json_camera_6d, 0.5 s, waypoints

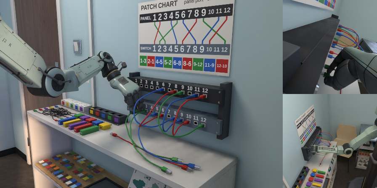R -20 64 1095, 26 89 37, 65 13 -75, 4, tips 19 40 149, 22 71 150, 8 54 76, -14 52 68. Base. Camera 411, 0 -98 -20
{"arm": {"position": [-0.020, 0.064, 1.095], "rotation": [0.718, -0.438, 0.541, 0.645, 0.127, -0.754], "gripper": 0.004, "thumb": [0.019, 0.040, 0.149], "index": [0.022, 0.071, 0.150], "middle": [0.008, 0.054, 0.076], "ring": [-0.014, 0.052, 0.068]}, "base": [0.000, 0.000, 0.000]}

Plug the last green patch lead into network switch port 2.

{"arm": {"position": [-0.032, 0.073, 1.087], "rotation": [0.548, -0.821, 0.159, 0.505, 0.174, -0.845], "gripper": 0.012, "thumb": [0.020, 0.034, 0.149], "index": [0.021, 0.078, 0.150], "middle": [0.008, 0.054, 0.084], "ring": [-0.014, 0.048, 0.078]}, "base": [0.000, 0.000, 0.001]}
